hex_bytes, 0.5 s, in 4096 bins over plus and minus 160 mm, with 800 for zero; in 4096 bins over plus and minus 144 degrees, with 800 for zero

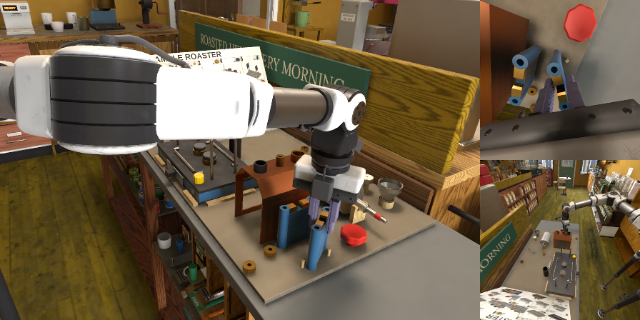R 160 403 535, 1 100 0, 88 -1 -48, 21. Base. Camera 494, 1 46 89, 100 -2 0

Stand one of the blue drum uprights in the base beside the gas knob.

80080371C800800800FFF800800800
